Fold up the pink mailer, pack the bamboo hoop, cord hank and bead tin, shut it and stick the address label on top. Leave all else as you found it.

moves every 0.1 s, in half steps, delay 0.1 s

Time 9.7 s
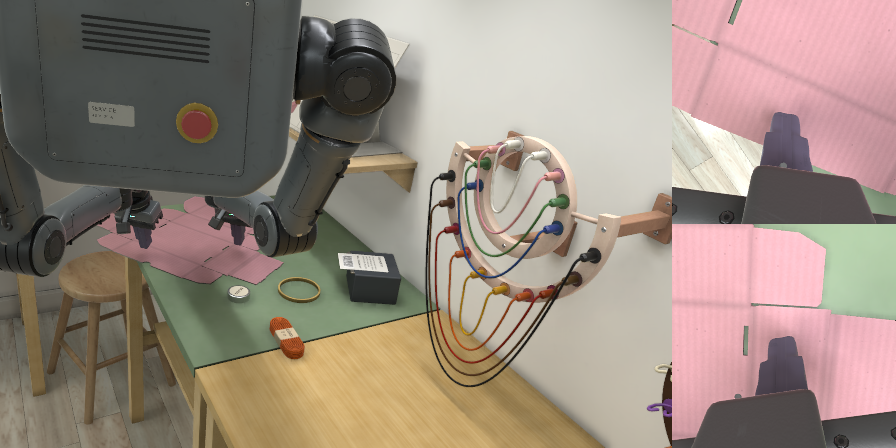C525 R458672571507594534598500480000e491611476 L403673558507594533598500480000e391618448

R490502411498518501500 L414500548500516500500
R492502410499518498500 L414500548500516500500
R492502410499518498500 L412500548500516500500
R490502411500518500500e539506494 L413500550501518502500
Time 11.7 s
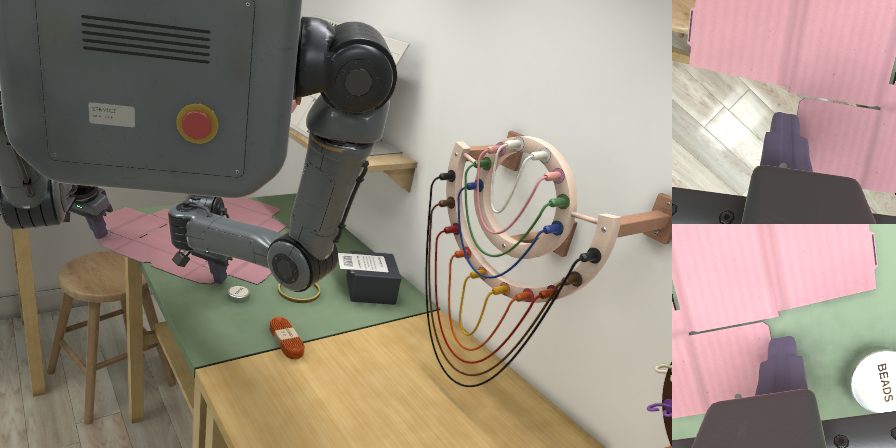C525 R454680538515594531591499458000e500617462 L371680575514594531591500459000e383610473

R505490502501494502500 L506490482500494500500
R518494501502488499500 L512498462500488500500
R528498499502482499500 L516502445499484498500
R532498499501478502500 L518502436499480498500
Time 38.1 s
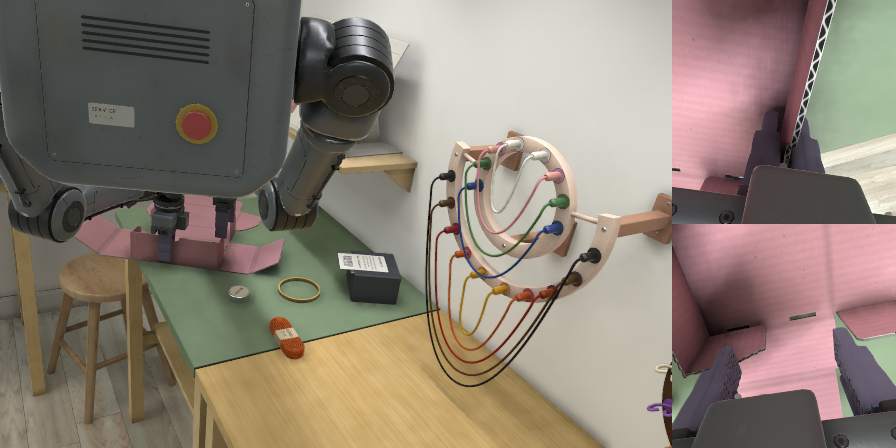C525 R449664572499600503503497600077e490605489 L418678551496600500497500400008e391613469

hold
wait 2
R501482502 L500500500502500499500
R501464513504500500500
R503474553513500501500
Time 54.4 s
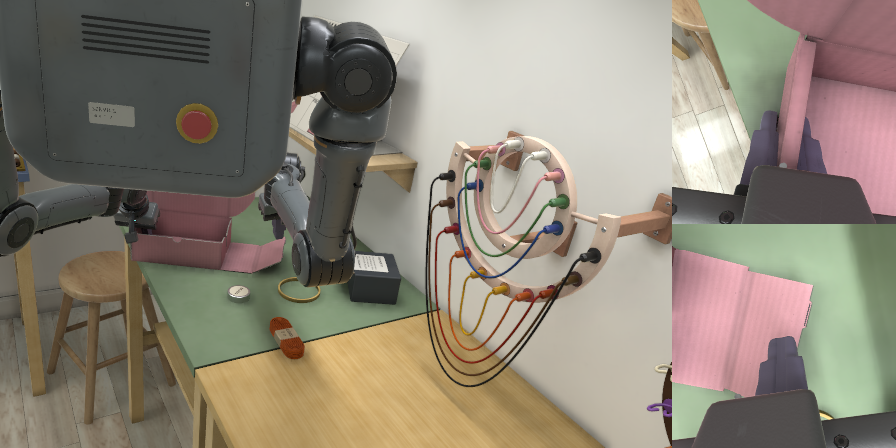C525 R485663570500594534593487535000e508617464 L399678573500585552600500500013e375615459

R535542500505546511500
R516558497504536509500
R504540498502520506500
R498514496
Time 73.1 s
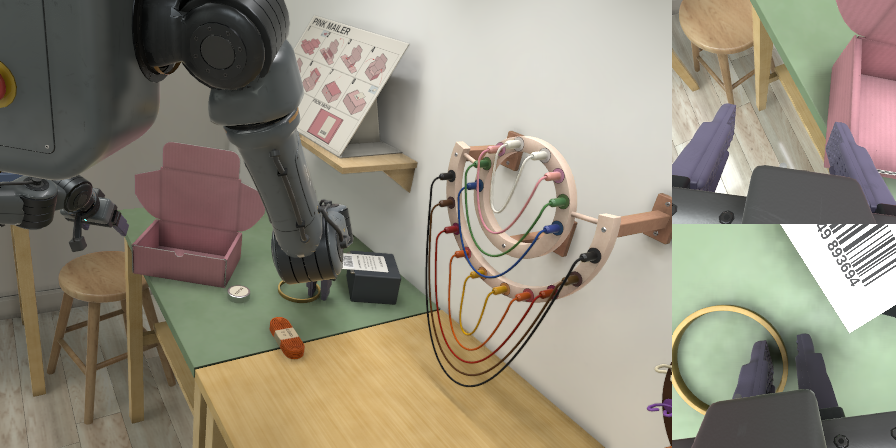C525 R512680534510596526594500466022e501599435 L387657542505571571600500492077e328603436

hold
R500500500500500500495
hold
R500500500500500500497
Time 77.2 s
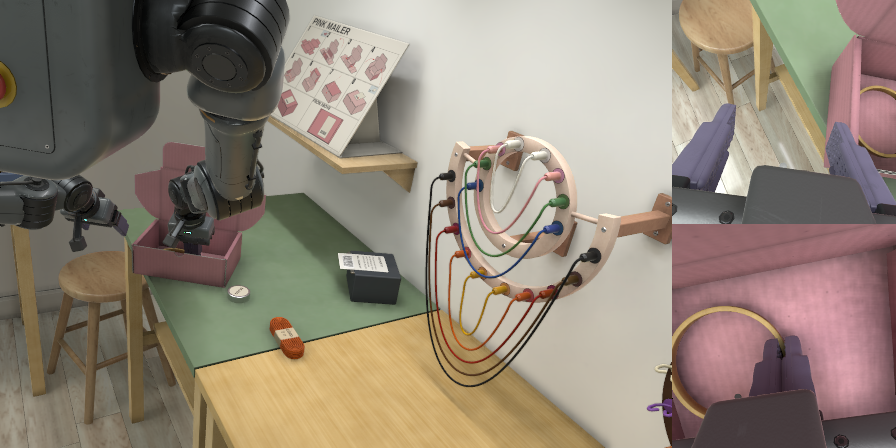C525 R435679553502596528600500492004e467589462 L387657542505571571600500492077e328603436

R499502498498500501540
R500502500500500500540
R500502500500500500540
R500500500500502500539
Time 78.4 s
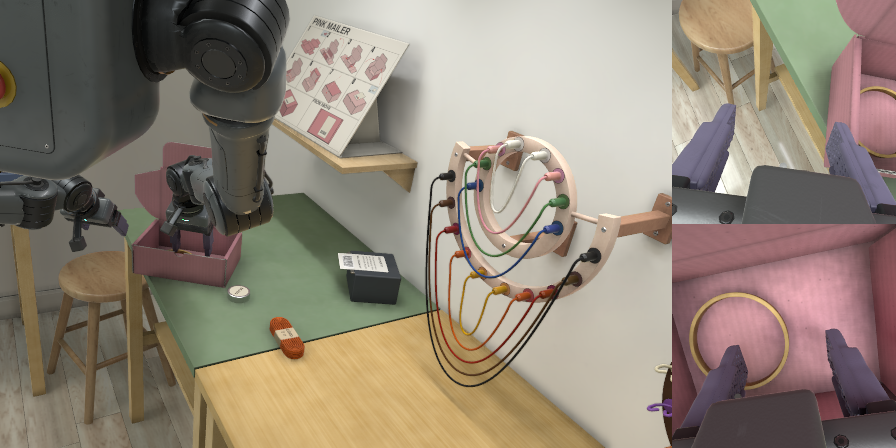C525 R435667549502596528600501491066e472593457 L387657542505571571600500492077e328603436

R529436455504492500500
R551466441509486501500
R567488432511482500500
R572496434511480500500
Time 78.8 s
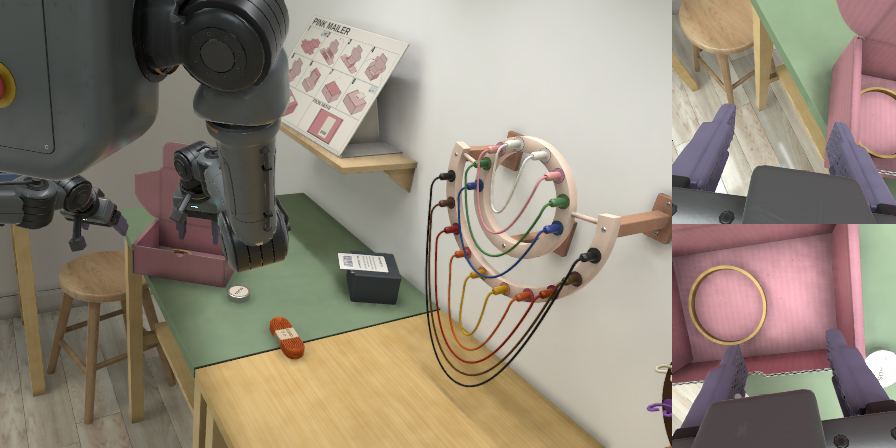C525 R442655538499595533600501498066e480600443 L387657542506571571600500492077e328603436

R572498434512482502500
R572500434512482502500
R571506433509480501500
R570512435504480500500e550494424
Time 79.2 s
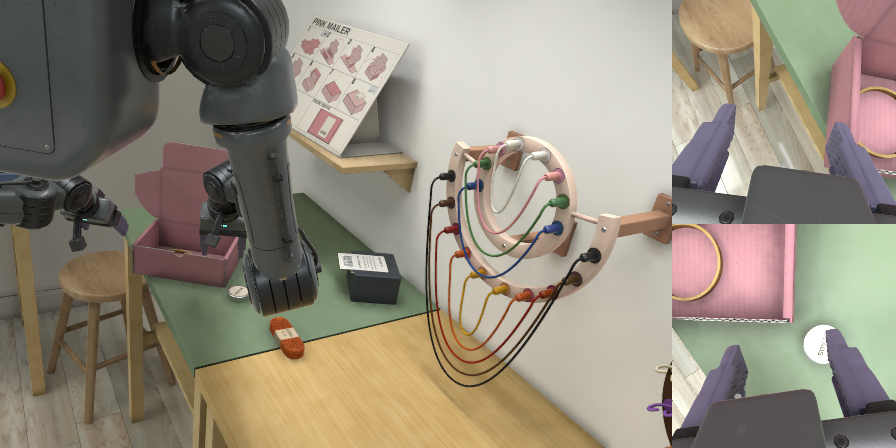C525 R458655524493591540599501513066e493604422 L387657542506571571600500492077e328603436

R570520435499482498500e542492441
R571528437494482496500e532492452
R568532436490480496500e530488459
R570534435490480496500e535484465
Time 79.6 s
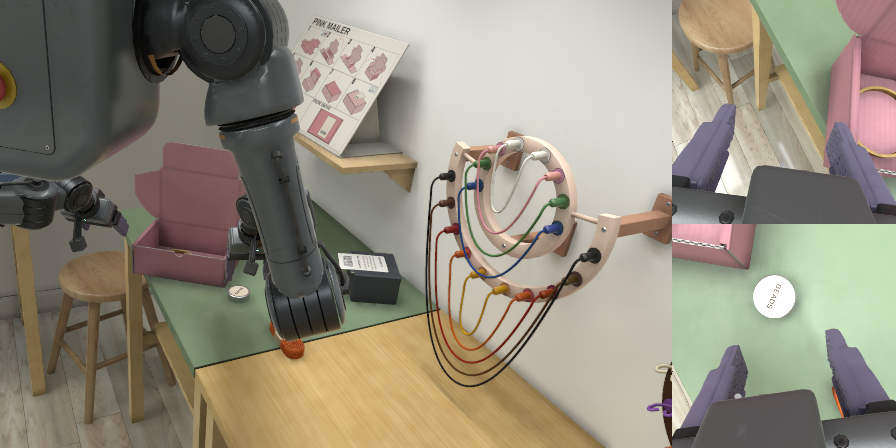C525 R474660509489592537596500528066e502603408 L387657542506571571600500492077e328604436

R572534434490482496500e542482465
R571532433490482496500
R570532435490482496500
R564530442490482498500
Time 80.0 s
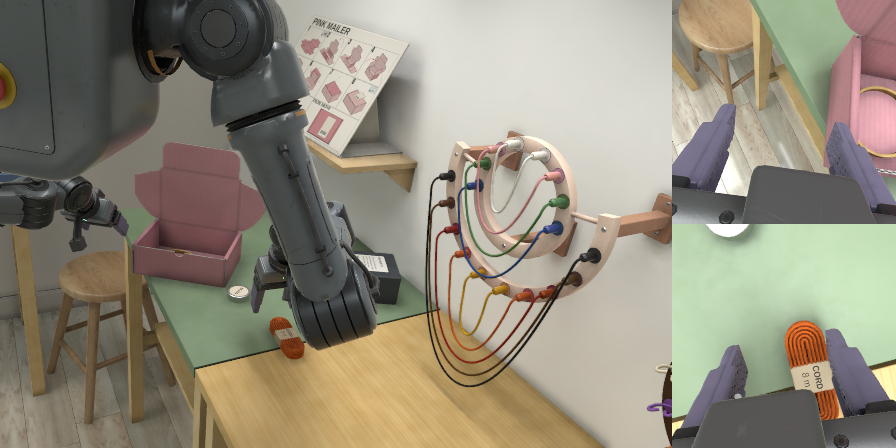C525 R490667494487595528591500542066e511599400 L387657542506571571600500492077e328604436

R539518464
R512506488497496499500
hold
hold
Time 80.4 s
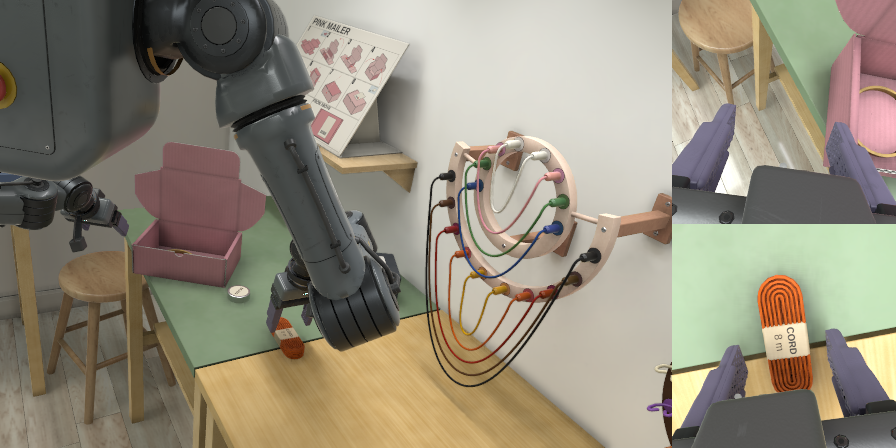C525 R497670488486596524588501548066e517595396 L387657542505571571600500492077e328603435

R502518499500502500500
R502536499
R500542500
R501538502
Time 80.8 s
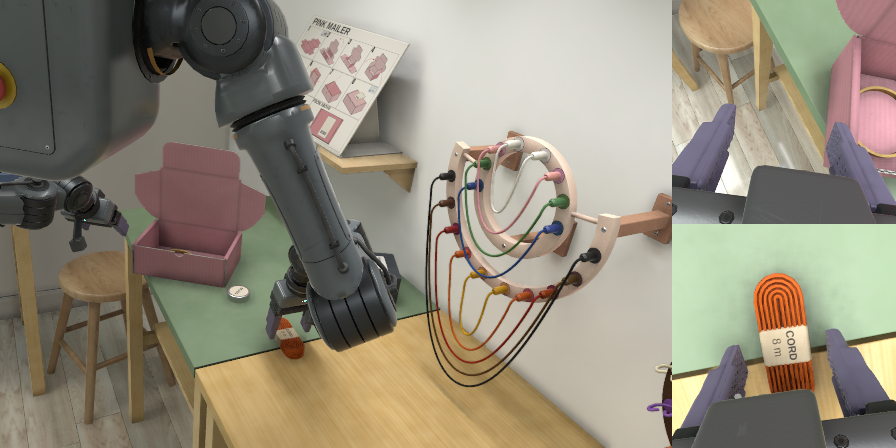C525 R497675487486596524588501547066e516595396 L387657542505571571600500492077e328604436

R501524502
hold
hold
hold
R500500500500500500497
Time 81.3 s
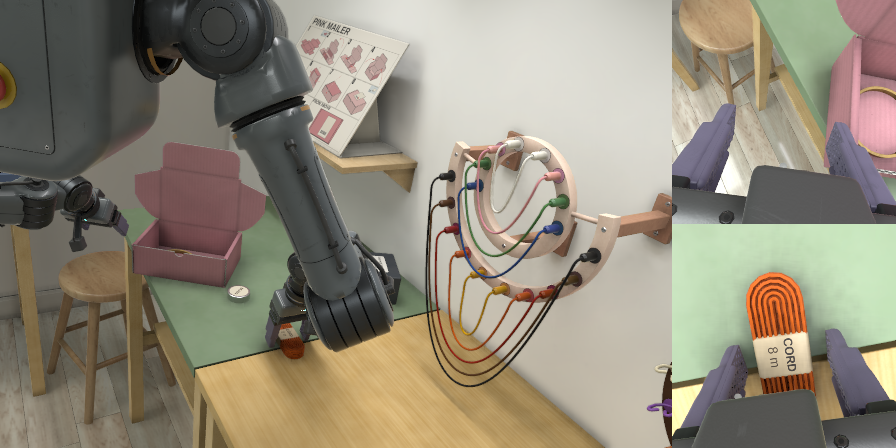C525 R497680488486596524588501547066e516596396 L387657542505571571600500492077e328603436

hold
hold
R500500500500500500497
hold
R500500500500500500497
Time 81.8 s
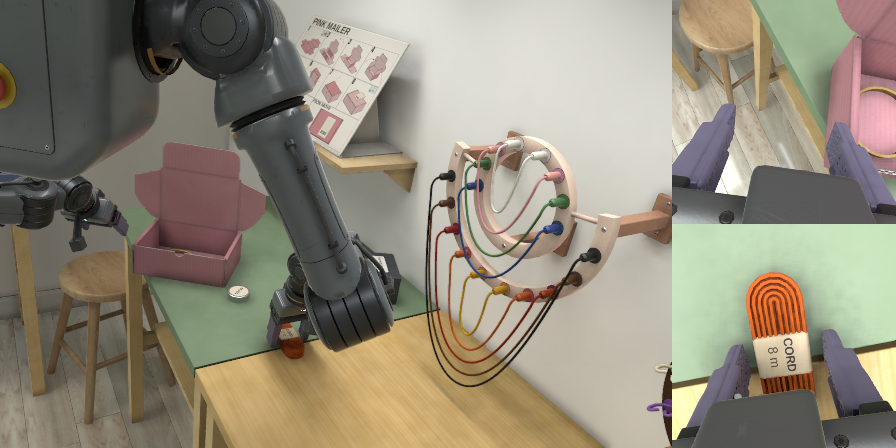C525 R497680488486596524588501547060e516596396 L387657542505571571600500492077e328604436

hold
R500500500500500500497
hold
R500500500500500500497
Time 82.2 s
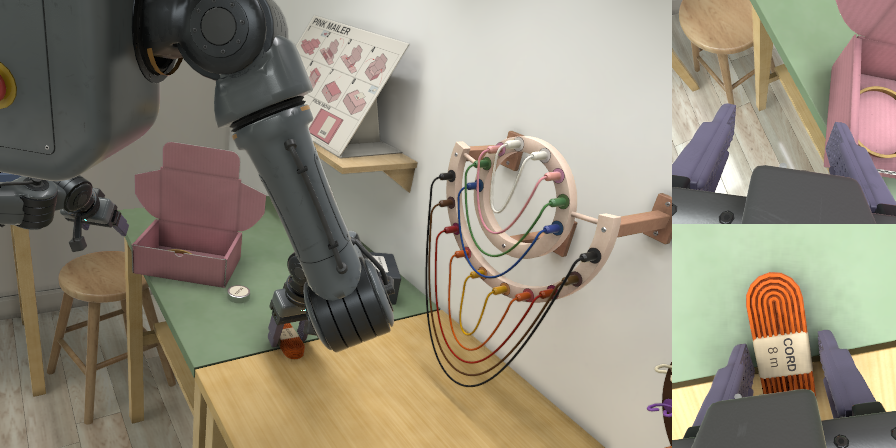C525 R497680488486596524588501547054e516596396 L387657542505571571600500492077e328603436

hold
R500500500500500500497
hold
R500500500500500500497
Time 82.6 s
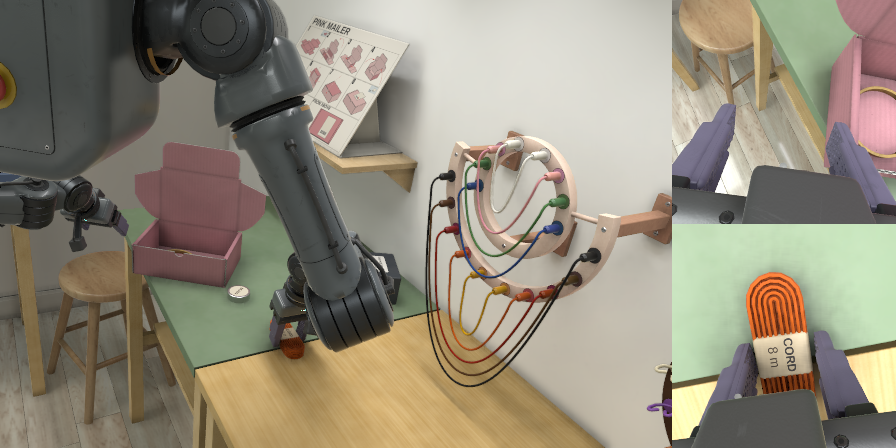C525 R497680488486596524588501547048e516596396 L387657542505571571600500492077e328603436

hold
R500500500500500500497
hold
R500500500500500500497
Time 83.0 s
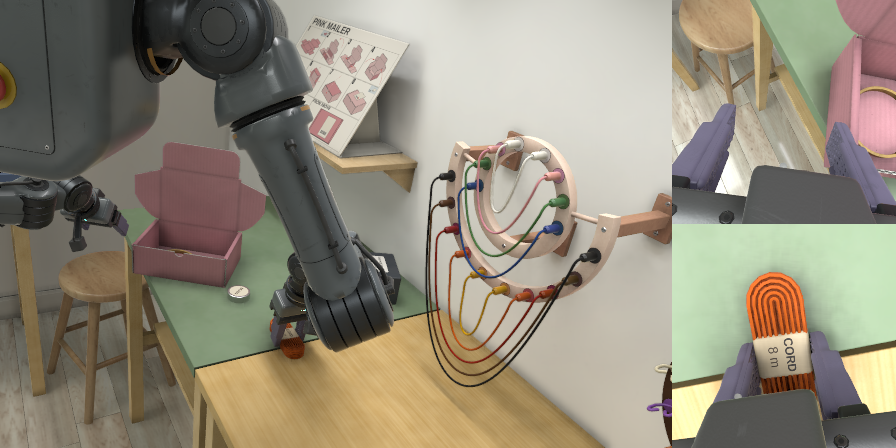C525 R497680488486596524588501547042e516596396 L387657542505571571600500492077e328603436

hold
R500500500500500500497
hold
R500500500500500500497
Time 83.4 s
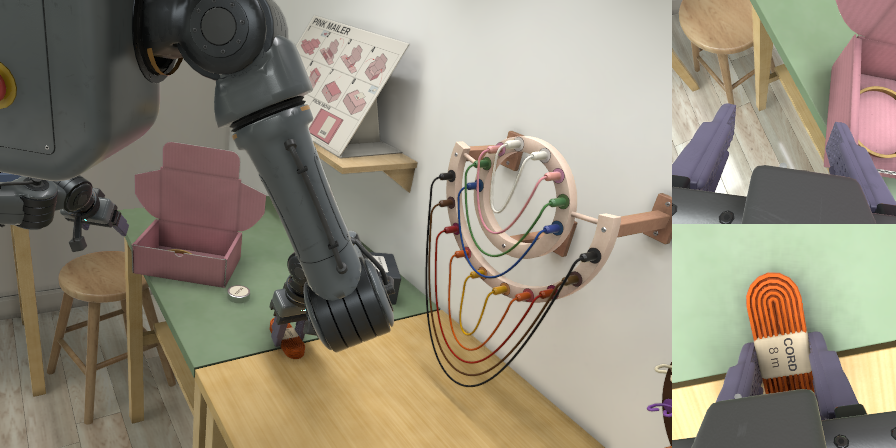C525 R497680488486596524588501547039e516596396 L387657542505571571600500492077e328603436

hold
R500500500500500500497
hold
R500500500500500500497
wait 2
R500474500
R495448504502502499500
R481436526506510499500
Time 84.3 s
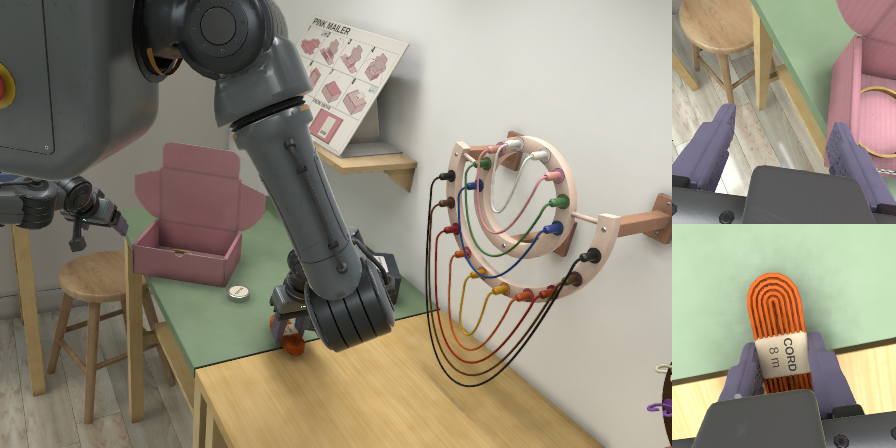C525 R497676488487596524588500547038e516596396 L387657542505571571600500492077e328604436

R459436548511518500500
R445440565514522498500
R439446572516524497500
R438452574516526497500
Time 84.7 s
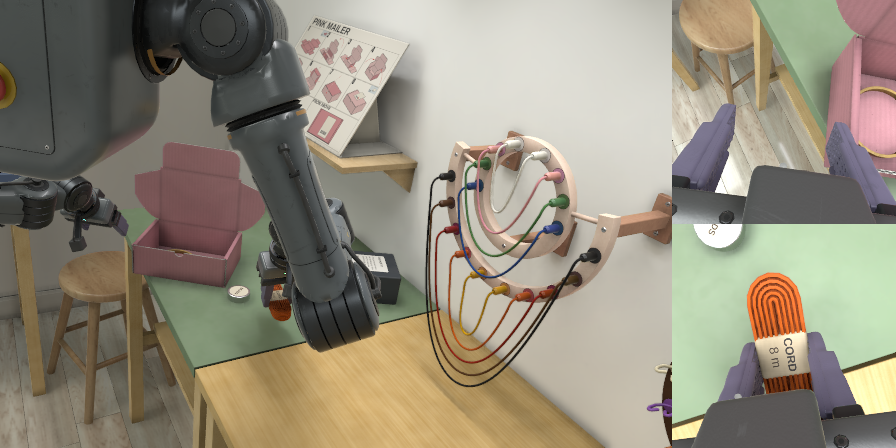C525 R487662499492594534594495534038e512598398 L387657542505571571600500492077e328604436

R439458576513524499500
R435476578503522501500
R434492580497520503500
R432498581493518505500
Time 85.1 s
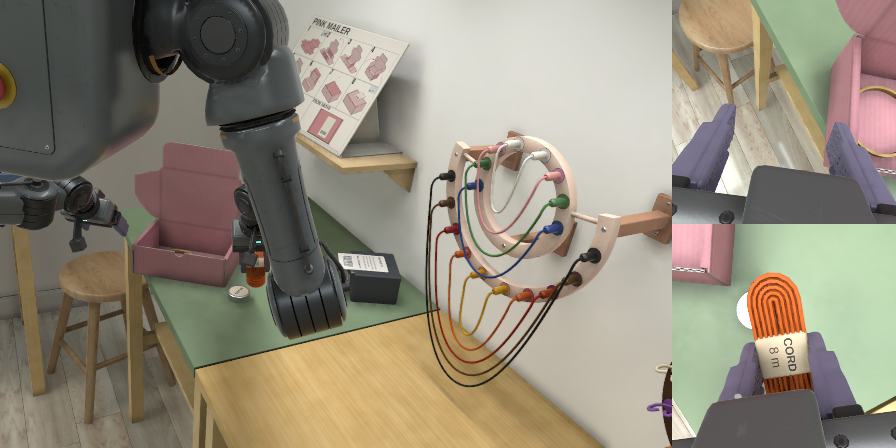C525 R473655516499592540598494516038e503603409 L387657542505571571600500492077e328604436

R435500578491516504500
R433500578491516504500
R434500580491516504500
R434500580491516504500
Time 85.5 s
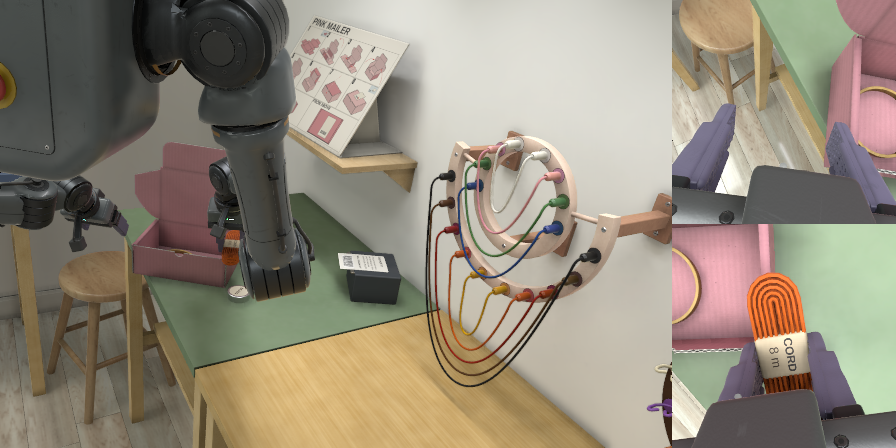C525 R459655534501594534600498504038e490604430 L387657542505571571600500492077e328604436

R436504575491518504500
R449532559493514503500
R466562538496508502500
R486588517
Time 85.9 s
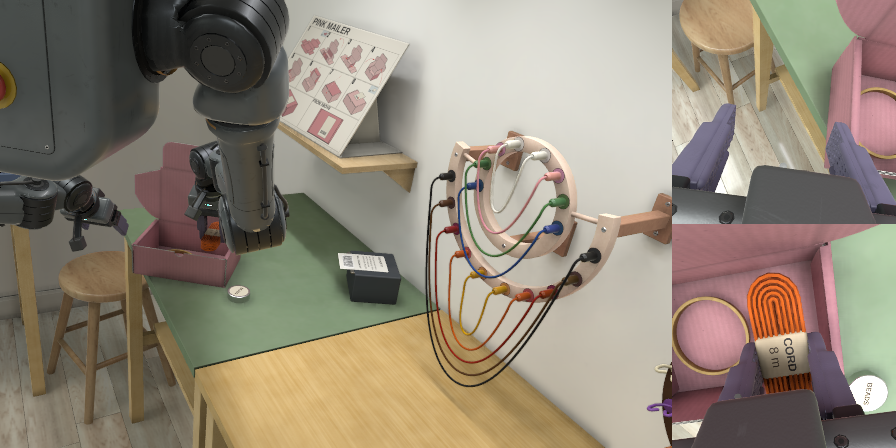C525 R446660549502596527600500492038e479597450 L387657543505570571600500492077e328603436

R497596503
R501576497
R501544497
R502520499
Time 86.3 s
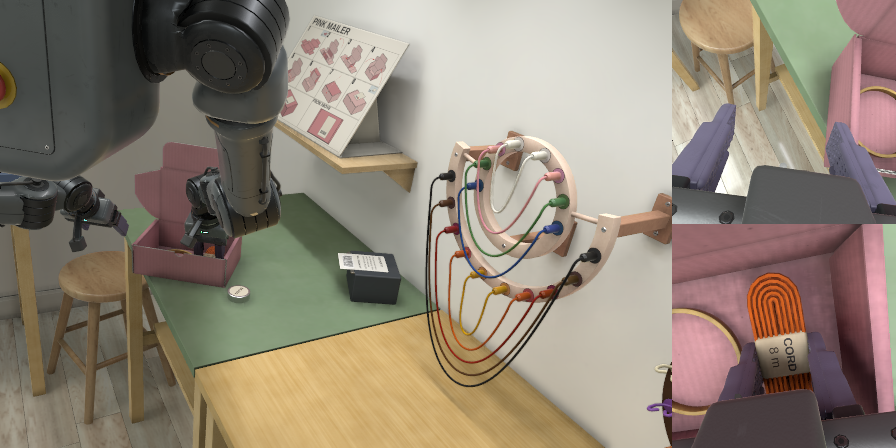C525 R445677550502596527600500492038e475593457 L387657542505571571600500492077e328604436

hold
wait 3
R500500500500500500515
hold
hold
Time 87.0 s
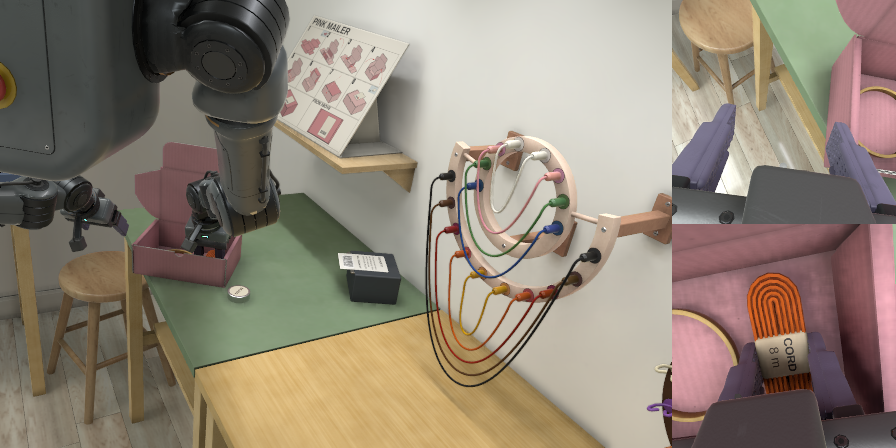C525 R445679550502596527600500492038e475593457 L387657542505571571600500492077e328603436

hold
hold
hold
R499478494
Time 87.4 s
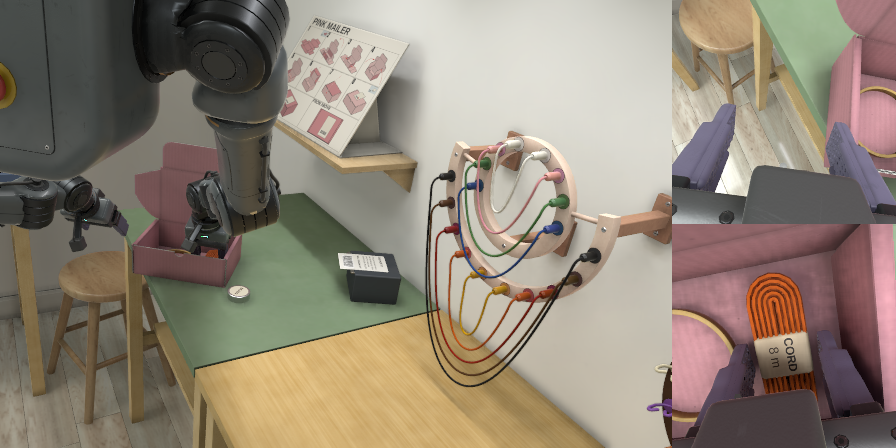C525 R445679551502596528600500492053e475593458 L387657542505571571600500492077e328604436

R498438481
R499412472
R500406470
R515422463503496501500
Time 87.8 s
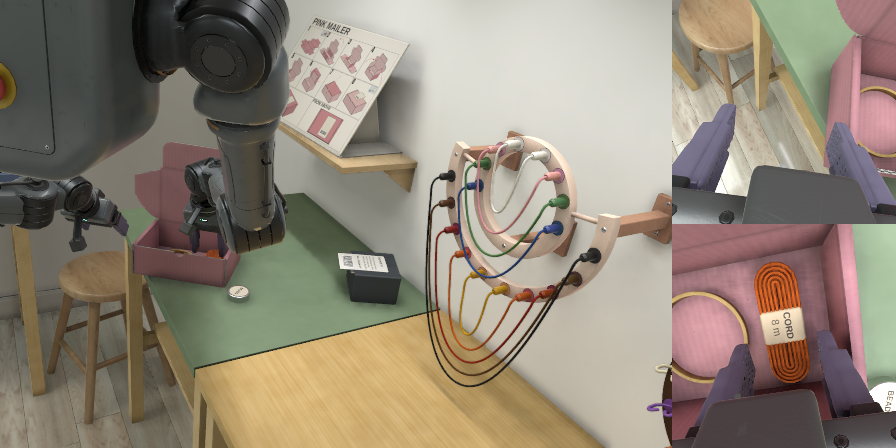C525 R445664546502596528600500492053e478597451 L387657542506571571600500492077e328603436

R542452450509486501500
R564480436513480499500
R571494433515478500500e563520408
R567508439515478500500e565508413
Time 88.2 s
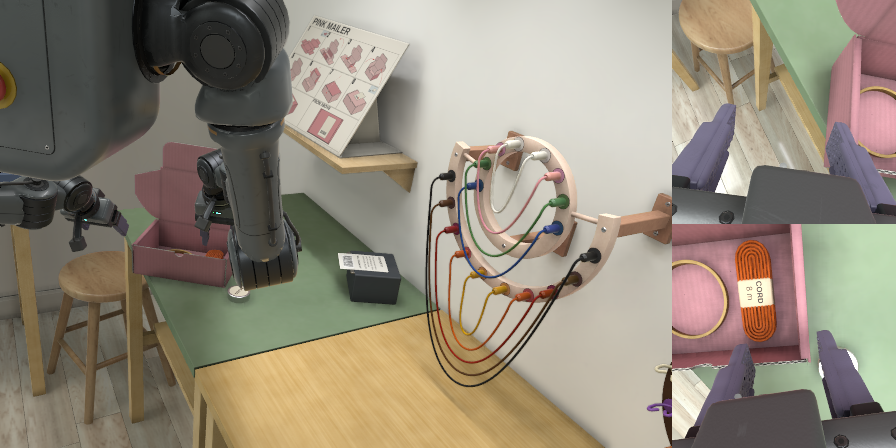C525 R455655534498594535600501503053e485603435 L387657542506571571600500492077e328604436

R563524445512478502500e563500423
R547550456504484500500e551494450
R527578476497492499500
R509572492496496500500
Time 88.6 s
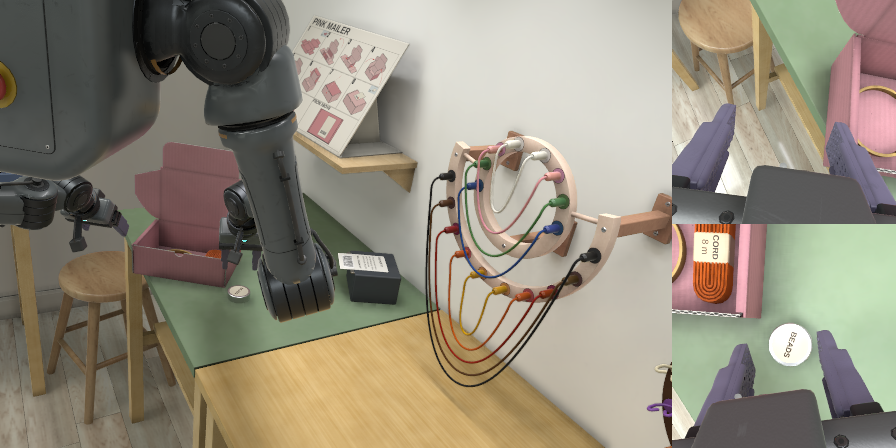C525 R467663523493591540599500517053e498604419 L387657542506571571600500492077e328603436

R502536499
hold
hold
hold
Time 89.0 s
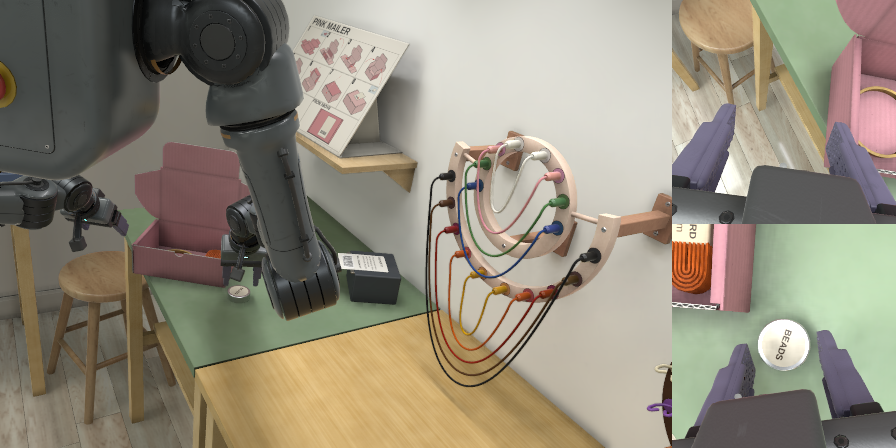C525 R467670523493592539598500518053e500603419 L387657542505571571600500492077e328603436

R498510501498500501519
R499522498
R497526499
R500526500
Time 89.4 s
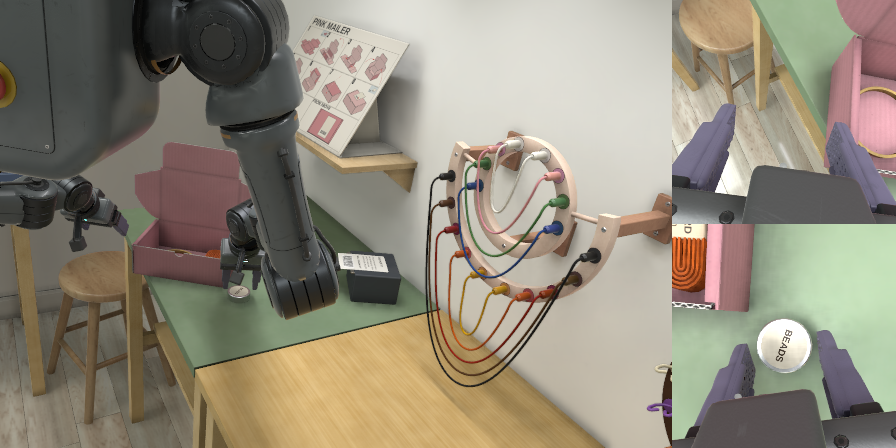C525 R467673523492592538598501518053e500603420 L387657542505571571600500492077e328603436

R500524500
R499524498
R499514498
R500504500
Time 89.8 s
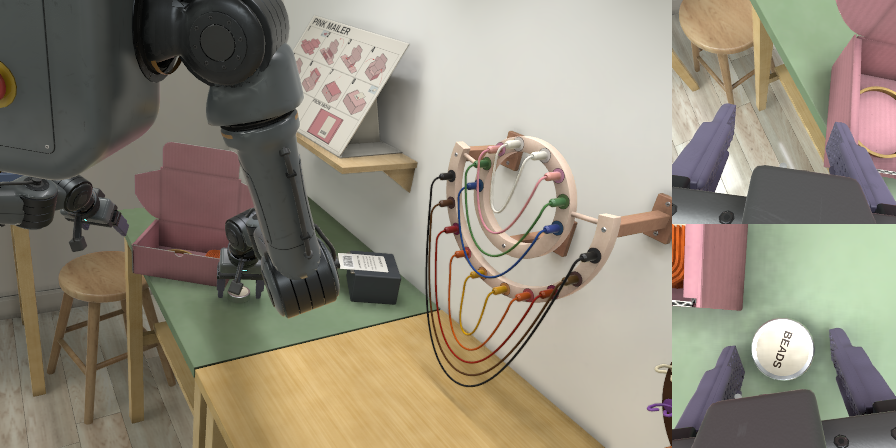C525 R467679523492592538598501518072e500603421 L387657542505571571600500492077e328603436

hold
hold
R500500500499500498497
hold
hold
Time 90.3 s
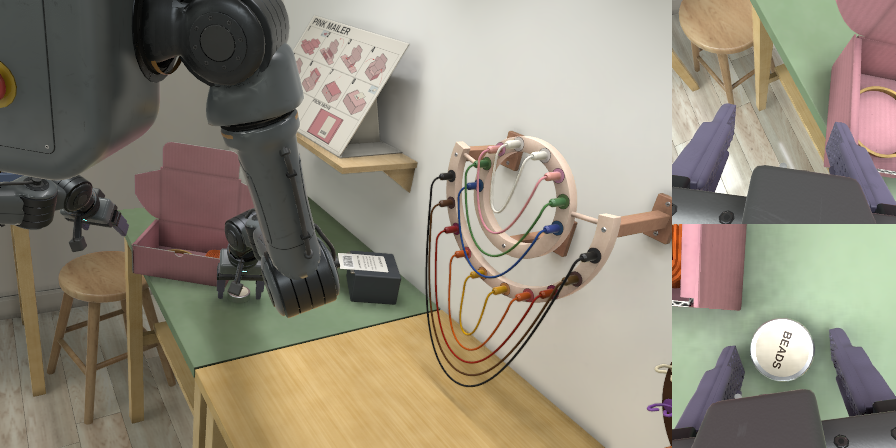C525 R467679523493592538598500518071e500603421 L387657542505571571600500492077e328603436

R500500500501500502497
hold
R499500498500500500497
hold
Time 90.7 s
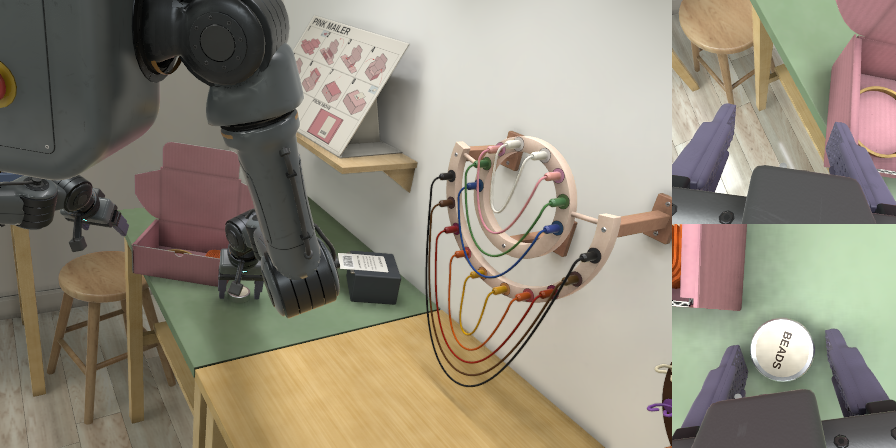C525 R467679523492592538598501518063e500603421 L387657542505571571600500492077e328603436

R500500500500500500497
hold
R500500500500500500497
R500500500
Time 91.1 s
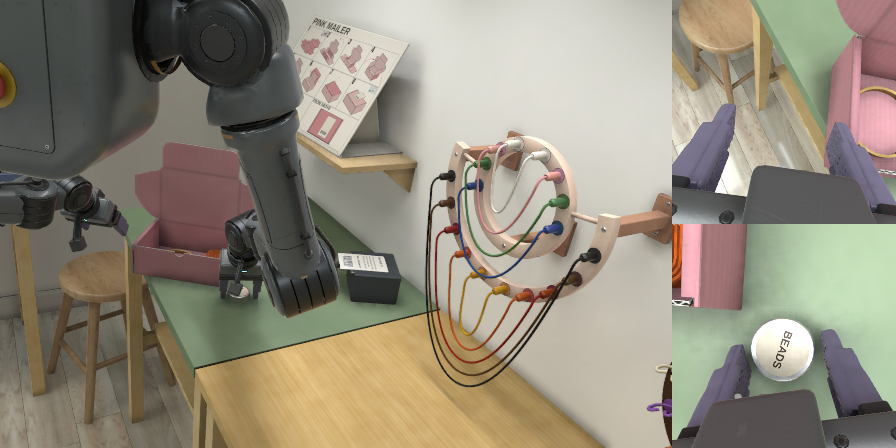C525 R467679523493592538598501518057e500603421 L387657542505571571600500492077e328603436

R500500500500500500497
hold
R500500500500500500497
hold
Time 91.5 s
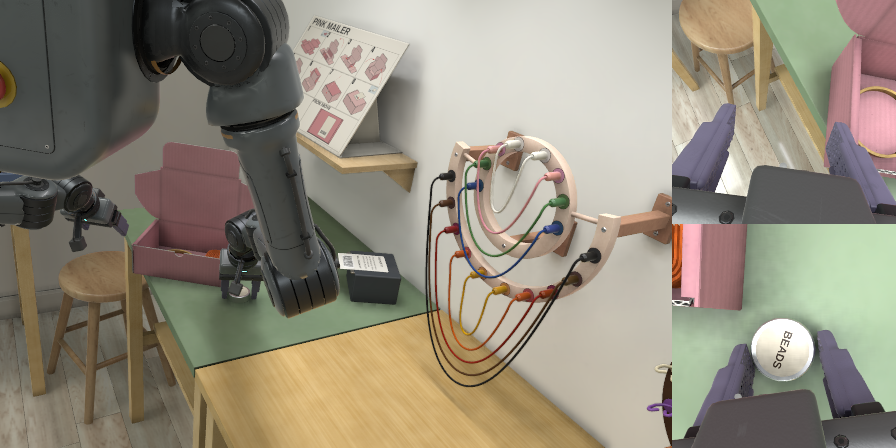C525 R467679523493592538598501518051e500603421 L387657542505571571600500492077e328603436

R500500500500500500497
hold
R500500500500500500497
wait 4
R500478500
R500452500
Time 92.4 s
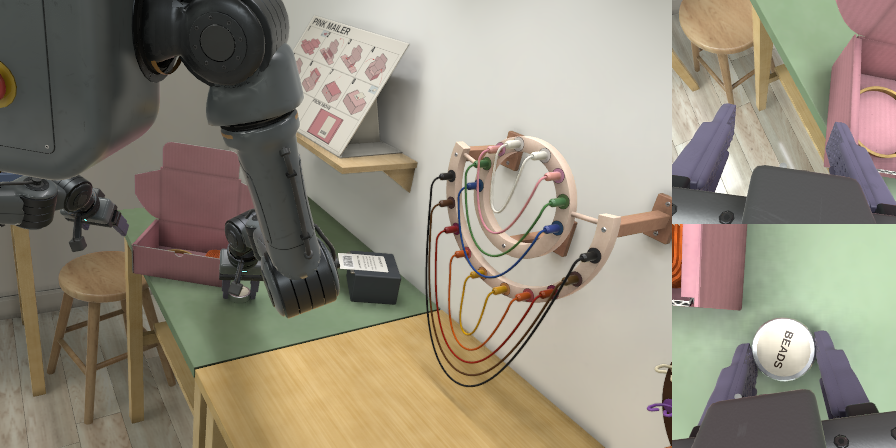C525 R467678523493592538598501518049e500603421 L387657542505571571600500492077e328603436

R500428500502500499500
R496412502
R481416512503500501500
R460434528502500504500
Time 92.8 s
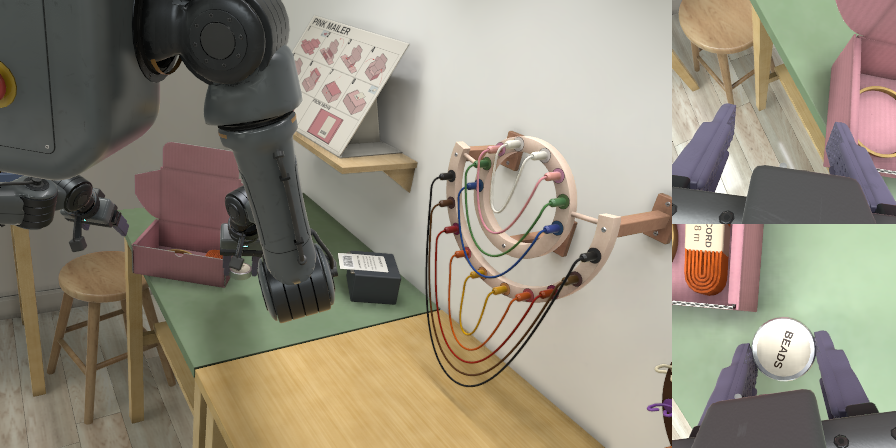C525 R466661523493592539598500518049e499603418 L387657542506571571600500492077e328603436

R440462543502500506500
R424488552503500507500
R419500554501498506500
R417500555500498504500
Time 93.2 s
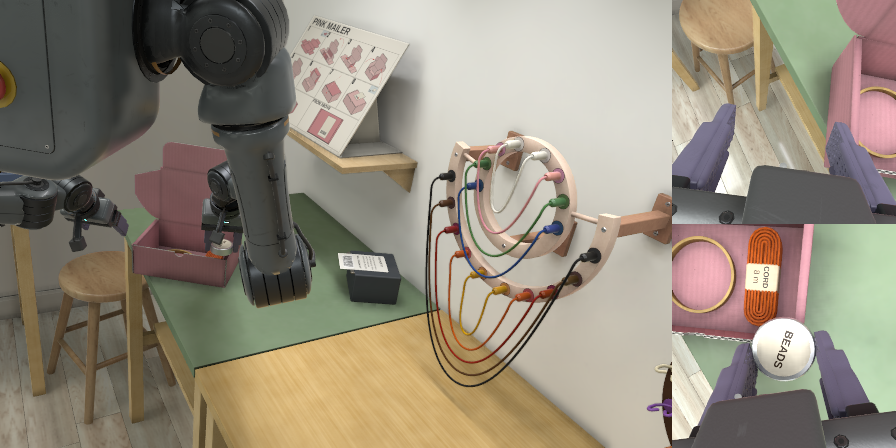C525 R452655533489591541598504518049e491604426 L387657542505571571600500492077e328603436

R417500555
R421500553499502498500
R422502553497502493500
R425508549497500493500
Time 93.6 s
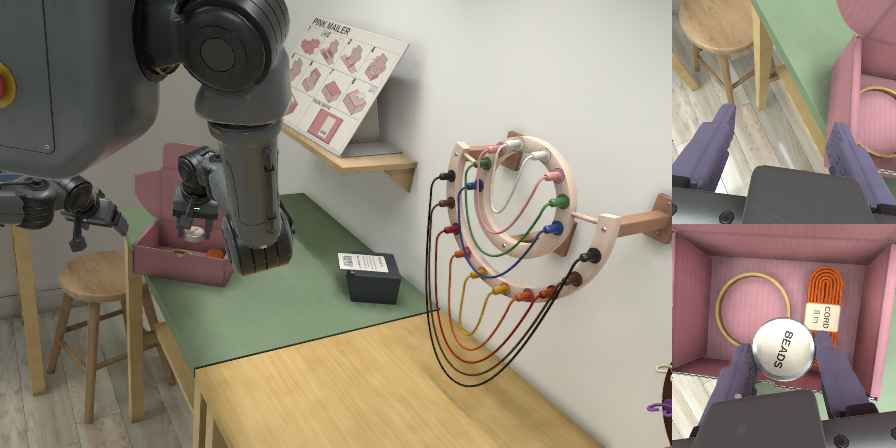C525 R434655545489591540598504518049e482601442 L387657542505571571600500492077e328603436

R442534538498500494500
R466564521498502496500
R486584508
R496588502
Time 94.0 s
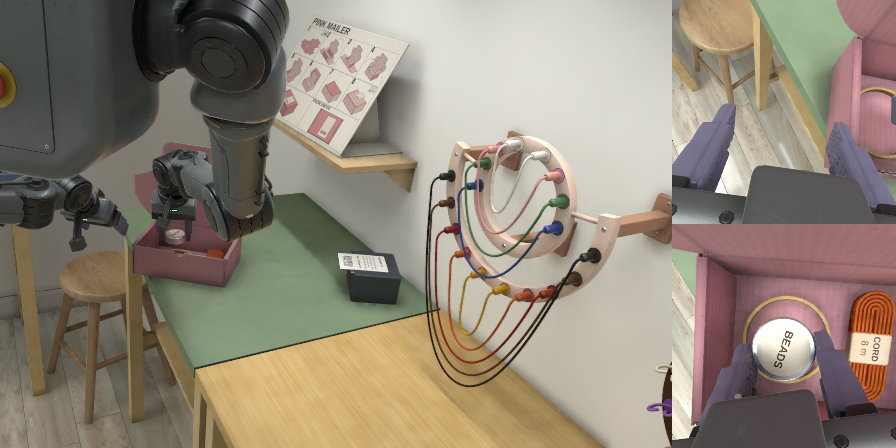C525 R423665552493592538599500517049e472594455 L387657542505571571600500492077e328603436

R501570497
R501542497
R502520499
hold
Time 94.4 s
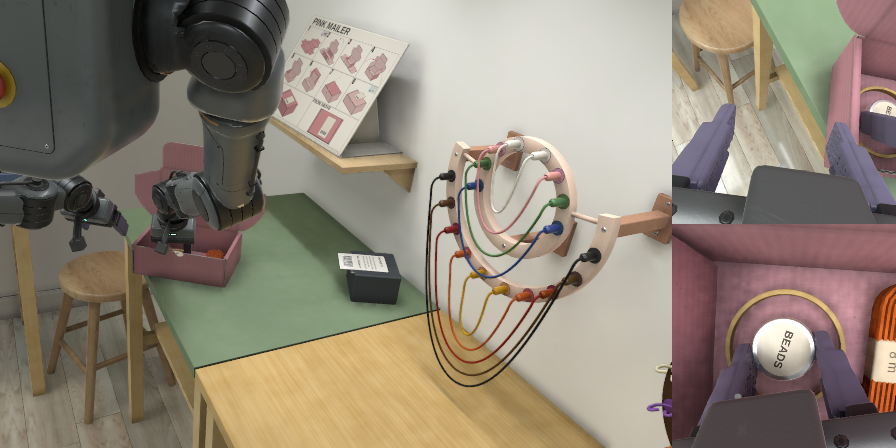C525 R423678552493592538599500517049e467591459 L387657542505571571600500492077e328603436

hold
R499500498500500500508 L500500500500500500497
hold
hold
hold
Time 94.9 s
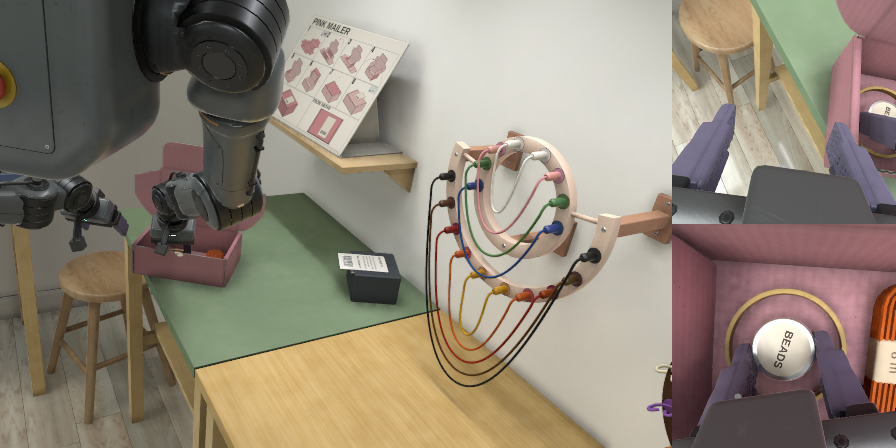C525 R423678552493592538599500517049e467591459 L387657542505571571600500492077e328603436

L500500500500500500497
hold
L500500500500500500497
hold
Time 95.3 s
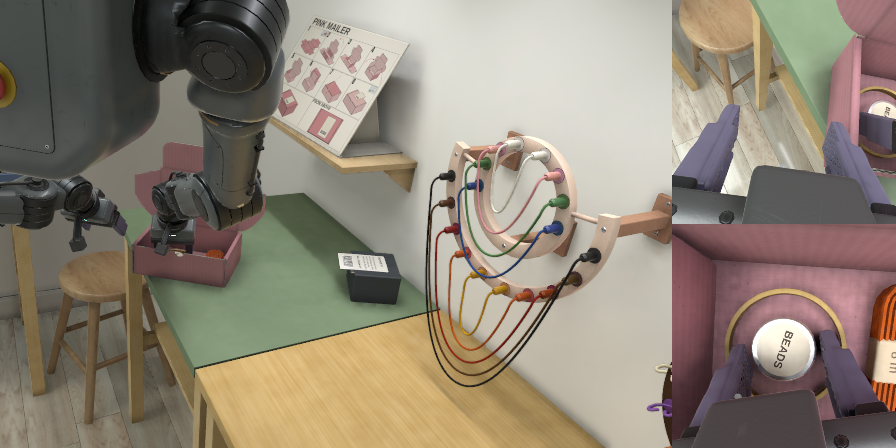C525 R423678552493592538599500517057e467591459 L387657542505571571600500492071e328603436

L500500500500500500497
hold
L500500500500500500497
hold
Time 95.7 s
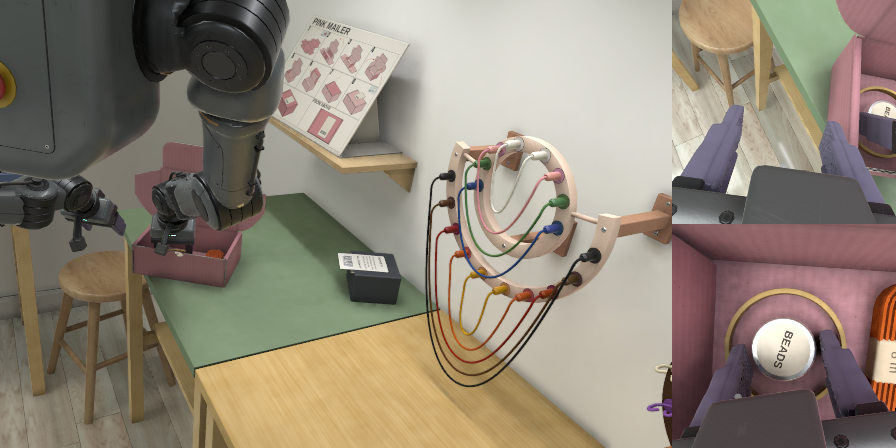C525 R423678552493592538599500517057e467591459 L387657542505571571600500492065e328603436

L500500500500500500497
hold
L500500500500500500497
hold
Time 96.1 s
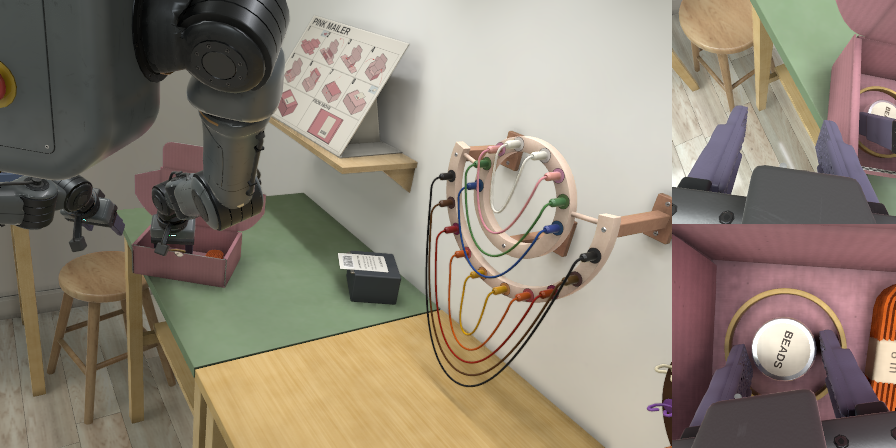C525 R423678552493592538599500517057e467591459 L387657542505571571600500492059e328603436

L500500500500500500497
hold
R501494497
R502462484
